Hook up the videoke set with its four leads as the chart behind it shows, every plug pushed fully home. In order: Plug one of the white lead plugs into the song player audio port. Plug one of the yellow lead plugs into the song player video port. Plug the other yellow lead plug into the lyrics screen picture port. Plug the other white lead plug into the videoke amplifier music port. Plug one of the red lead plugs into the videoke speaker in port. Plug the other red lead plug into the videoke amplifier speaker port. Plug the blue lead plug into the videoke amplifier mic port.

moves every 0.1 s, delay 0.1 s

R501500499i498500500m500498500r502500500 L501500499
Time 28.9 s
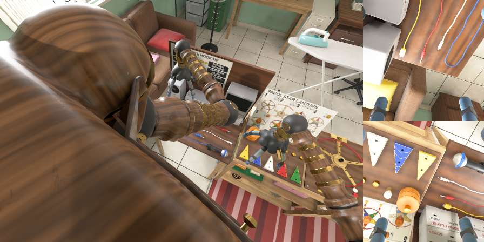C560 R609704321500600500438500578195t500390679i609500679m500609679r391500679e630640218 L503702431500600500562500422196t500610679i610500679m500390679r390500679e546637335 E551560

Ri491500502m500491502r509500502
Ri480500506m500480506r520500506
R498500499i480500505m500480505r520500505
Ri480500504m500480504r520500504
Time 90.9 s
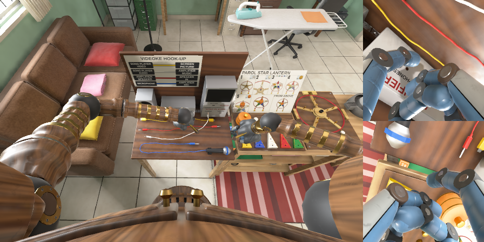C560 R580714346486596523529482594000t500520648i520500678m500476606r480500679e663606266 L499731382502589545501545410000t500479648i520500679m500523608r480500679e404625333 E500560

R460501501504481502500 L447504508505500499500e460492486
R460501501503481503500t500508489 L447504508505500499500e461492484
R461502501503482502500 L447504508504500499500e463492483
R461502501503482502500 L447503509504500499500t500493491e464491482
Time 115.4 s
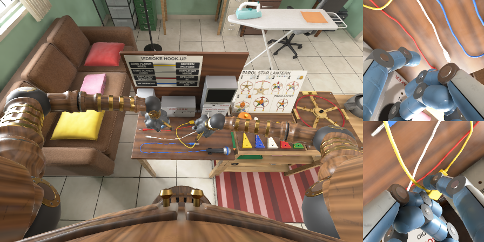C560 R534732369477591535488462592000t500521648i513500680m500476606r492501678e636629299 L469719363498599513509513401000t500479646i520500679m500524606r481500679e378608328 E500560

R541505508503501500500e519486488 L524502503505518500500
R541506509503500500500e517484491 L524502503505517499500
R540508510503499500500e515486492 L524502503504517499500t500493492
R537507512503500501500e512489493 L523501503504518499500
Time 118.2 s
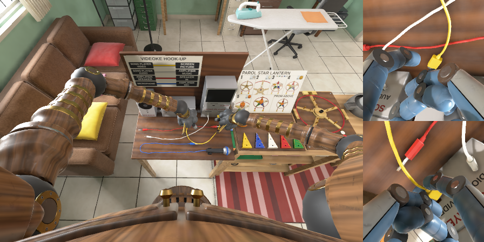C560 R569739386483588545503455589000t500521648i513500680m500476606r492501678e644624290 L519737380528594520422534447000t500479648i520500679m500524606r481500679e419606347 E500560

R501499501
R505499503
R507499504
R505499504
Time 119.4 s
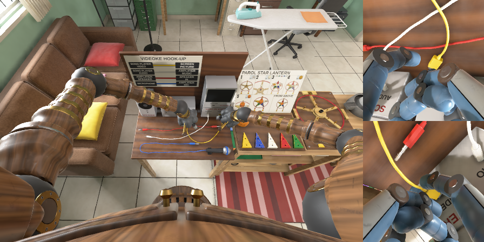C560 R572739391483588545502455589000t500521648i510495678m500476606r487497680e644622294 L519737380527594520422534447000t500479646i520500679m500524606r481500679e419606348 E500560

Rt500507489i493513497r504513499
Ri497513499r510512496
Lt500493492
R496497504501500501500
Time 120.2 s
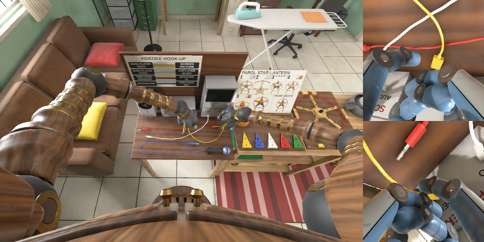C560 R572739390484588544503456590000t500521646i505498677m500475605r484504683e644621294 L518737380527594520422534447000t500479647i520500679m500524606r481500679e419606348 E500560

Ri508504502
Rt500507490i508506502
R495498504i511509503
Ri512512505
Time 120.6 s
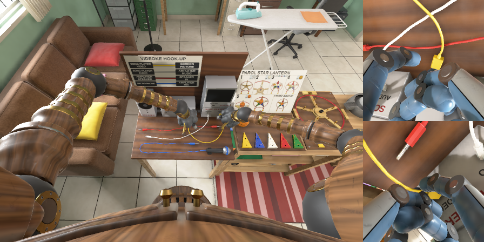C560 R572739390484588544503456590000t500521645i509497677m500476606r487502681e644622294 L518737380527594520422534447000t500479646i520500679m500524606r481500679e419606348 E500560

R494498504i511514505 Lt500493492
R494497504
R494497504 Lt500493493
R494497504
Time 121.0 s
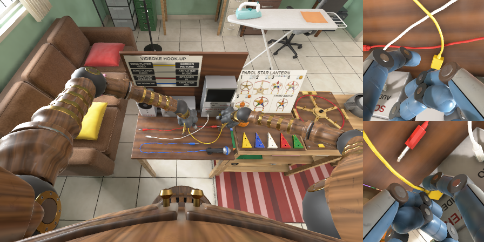C560 R572739390483588544503456590000t500521646i513500679m500475605r490501680e644622294 L518737380527594520422534447000t500479648i520500679m500525606r481500679e419606348 E500560

R494497504
Lt500493489
R497498505
R497498505
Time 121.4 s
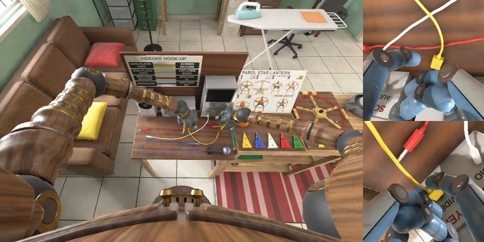C560 R571739389483588544503456590000t500521645i515502680m500476606r492500679e644622294 L519737380527594520422534447000t500479646i520500679m500524606r481500679e419606348 E500560

hold
hold
Lt500493492
hold
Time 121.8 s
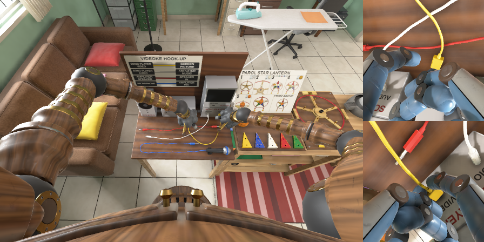C560 R570738389483588544503456590000t500521645i517503681m500475605r493500679e644622294 L519737380527594520422534447000t500479646i520500679m500525605r481500679e419606348 E500560

R499498504 Lt500493493
R499498503
R499499502
R499499500i495501498 Lt500493489
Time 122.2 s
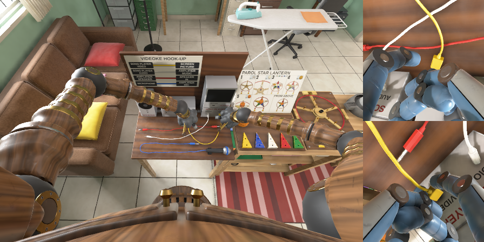C560 R571738389483588545503455589000t500521645i521508683m500476606r494501678e644622293 L519737380527594520422534447000t500479647i520500679m500524606r481500679e419606348 E500560

R499499499t500507490i491495497
R499499498t500507491i490493497r501509499
R499499497r502508499
R499499498t500507492i495499499
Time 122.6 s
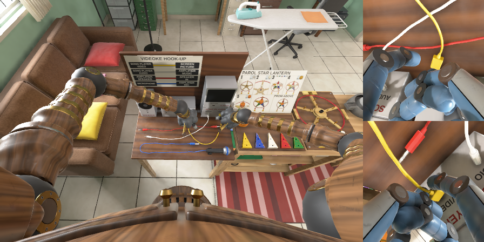C560 R571738388483588545503455589000t500521645i515504681m500475605r495506678e645623292 L519737380527594520422534447000t500479645i520500679m500524606r481500679e419606347 E500560

R499499498t500507492i501502501r499506500 Lt500493492
Rt500507493i499501500
Rt500507493 Lt500493493
hold
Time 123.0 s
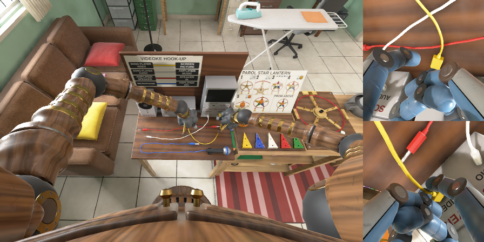C560 R571738387483588545503455589000t500521647i513504681m500476606r495509677e645623291 L519737380527594520422534447000t500479647i520500679m500525606r481500679e419606347 E500560

R498499500t500507489 Lt500493492
Lt500493489
R499499499
hold
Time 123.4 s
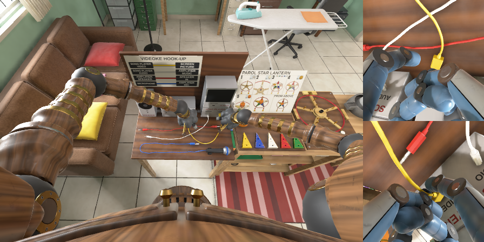C560 R571738387483588545503455589000t500521645i513504681m500476605r495510677e645623291 L519737380527594520422534447000t500479646i520500679m500524606r481500679e419606347 E500560

Rt500507492
Rm500499507
Rt500507493 Lt500493492
Rt500507493
R499500497500500499500 Lt500493493
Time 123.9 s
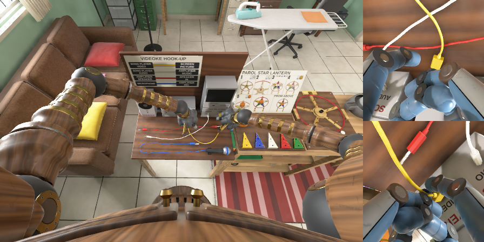C560 R571738387483588545503455589000t500521647i513504681m500476606r495510677e645623290 L519737380527594520422534447000t500479647i520500679m500525605r481500679e419606347 E500560

R499502493500501498500t500507489
R498504490500502497500t500507489m500498506 Lt500493492
R498505490500502497500 Lt500493489
R498507493500504496500
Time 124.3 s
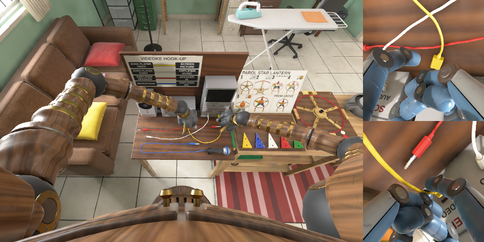C560 R571740384487588545503455589000t500521645i512504681m500476605r494512677e644626288 L519737380527594520422534447000t500479647i520500679m500524606r481500679e419606347 E500560

R499509497500506495500t500507492
R498511499500506494500
R499512499500506494500t500507493
R498508499500505495500t500507493 Lt500493492
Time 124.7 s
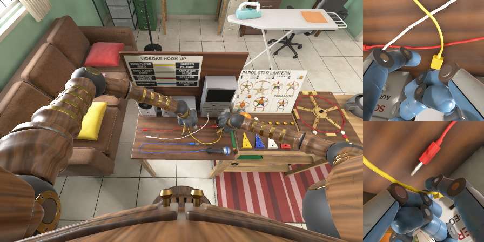C560 R571745383498589545508455589000t500521647i512504681m500476605r494512677e639633287 L519737380527594520422534447000t500479646i520500679m500525605r481500679e419606347 E500560

Rt500507492
R500499499t500507489 Lt500493493
Rt500507490
Rt500507490 Lt500493492
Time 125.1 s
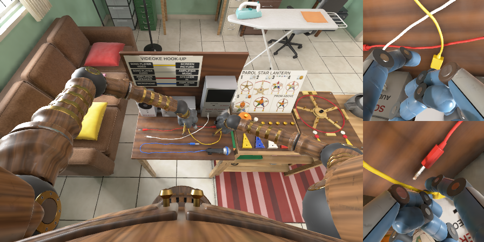C560 R571746383501589545508455589000t500521646i512504681m500476605r494512677e637635287 L519737380527594520422534447000t500479648i520500679m500524606r481500679e419606347 E500560

Lt500493489
hold
R498498499t500507492
Rt500507493
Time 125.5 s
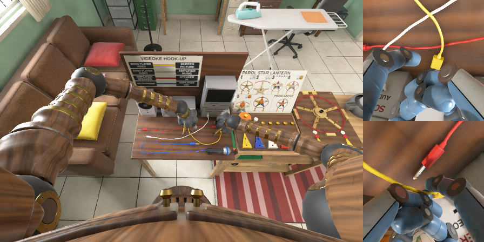C560 R571746383501589545508455589000t500521647i512504681m500476605r494512677e637635287 L519737380527594520422534447000t500479645i520500679m500524606r481500679e419606347 E500560

hold
Rt500507492 Lt500493492
Rt500507489 Lt500493493
hold
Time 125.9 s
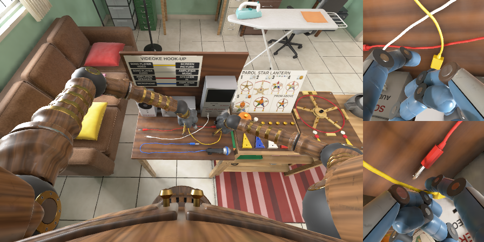C560 R571746383501589545508455589000t500521648i512504681m500476606r494512677e637635287 L519737380527594520422534447000t500479647i520500679m500525605r481500679e419606347 E500560

R499500499 Lt500493493
R500502498 Lt500493492
R501503497 Lt500493489
Rt500507492 Lm500502506
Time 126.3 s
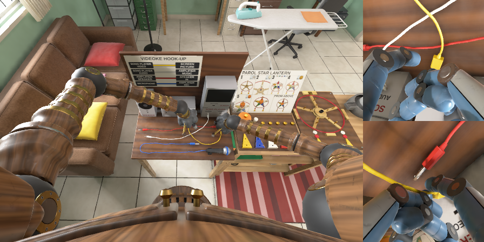C560 R571747383501589546508455589000t500521646i512504681m500476605r494512677e637635287 L519737380527594520422534447000t500479647i520500679m500524606r481500679e419606347 E500560

Rt500507493
Rt500507493
hold
Rt500507489 Lt500493492
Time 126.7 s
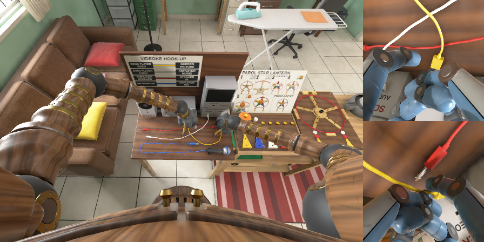C560 R571747383501589546508455589000t500521648i512504681m500476606r494512677e637635287 L519737380527594520422534447000t500479646i520500679m500524605r481500679e419606347 E500560

Lt500493493
Ri508496501r492488502
Lt500493493
Ri508497501r492490502 Lt500493492
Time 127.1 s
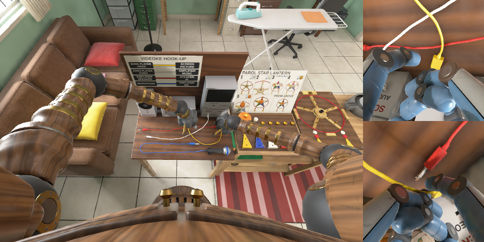C560 R571747383501589545508455589000t500521646i517501681m500476605r489503679e637635287 L519737380527594520422534447000t500479648i520500679m500524606r481500679e419606347 E500560

Rt500507492i505499499r492497501 Lt500493489
Rt500507493i501499498r492499501
Rt500507493r495500500
Ri499500499
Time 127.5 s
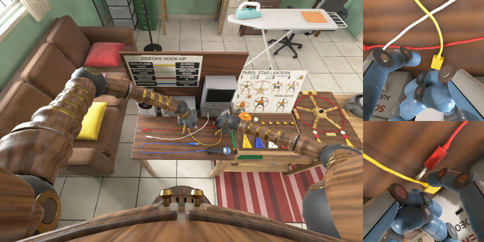C560 R571747383501589545508455589000t500521647i520500679m500476605r481500680e637635287 L519737380527594520422534447000t500479646i520500679m500524606r481500679e419606347 E500560

Rt500507489
Lt500493492
hold
Lt500493493
Rt500507492
hold
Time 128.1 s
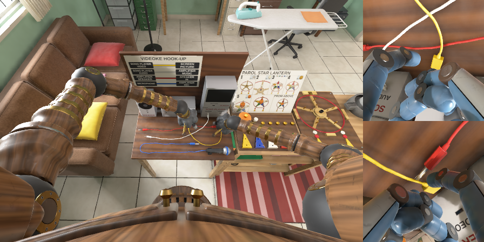C560 R571747383501589546508455589000t500521645i520500679m500476605r480500679e637635287 L519737380527594520422534447000t500479648i520500679m500524606r481500679e419606347 E500560

R498489501500500499500t500507493 Lt500493489
R497470505500500497500e505486514
R497467506500500497500e505484516
R498482503t500507492
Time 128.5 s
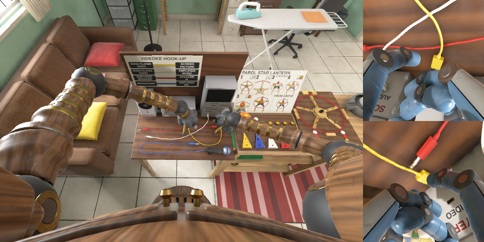C560 R571738385503589546507454589000t500521648i520500679m500476605r480500679e639631290 L519737380527594520422534447000t500479645i520500679m500524605r481500679e419606347 E500560

Rt500507489
Lt500493492
Lt500493493
R501505500497500500500
R502516503491500500500t500507492 Lt500493492
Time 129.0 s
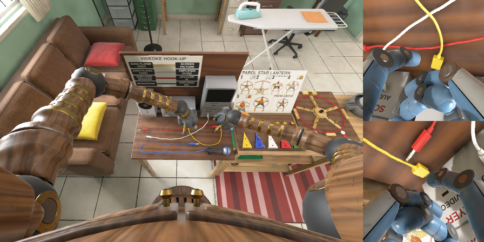C560 R571738385503590544507456590000t500522646i520500679m500476605r480500679e639630291 L519737380527594520422534447000t500479648i520500679m500524605r481500679e419606347 E500560

R502521505490499500500
R501519504494499500500t500507493 Lt500493489
R500513504497500500500
R500506506t500507492
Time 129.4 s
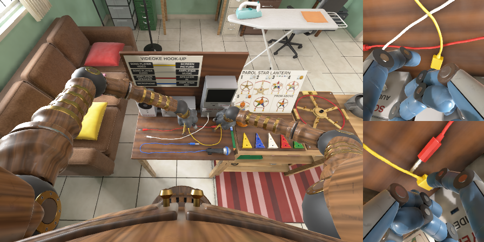C560 R572746386503594534506465594000t500521648i520500679m500476605r480500679e636630297 L519737379527594520422534447000t500479646i520500679m500524606r481500679e419606347 E500560

R500501509e493498511
R500500510t500507489e494497511
R500499508e495498508 Lt500493492
Re497500504 Lt500493493
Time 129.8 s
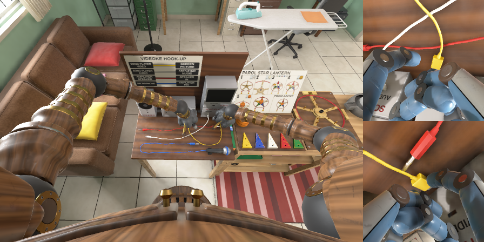C560 R572748391503594534507466594000t500522646i520500679m500476605r480500679e633630301 L519737380527594520422534447000t500479646i520500679m500525605r481500679e419606347 E500560

Lt500493493
hold
Rt500507492
Rt500507493i492500499r509500499 Lt500493489
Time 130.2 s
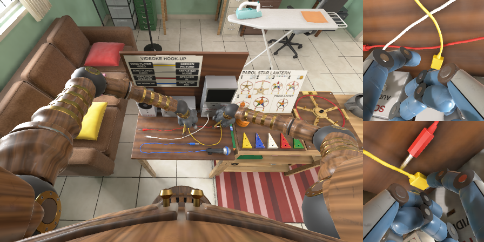C560 R572748391503594534507466594000t500521646i520500679m500476605r480500679e633630301 L519737380527594520422534447000t500479647i520500679m500524606r481500679e419606347 E500560

hold
Rt500507492i491500499r510500498
Ri489500497r511500496
Rt500507489i488500495r514500493
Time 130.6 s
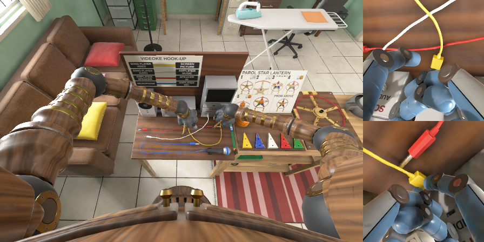C560 R572747391503594534507466594000t500521647i512500679m500476605r488500679e633630301 L519737380527594520422534447000t500479646i520500679m500524605r481500679e419606347 E500560

Ri487499493r516499491 Lt500493492
Ri484499490r518499489 Lt500493493
Ri482499489 Lt500493493
Rr518498489
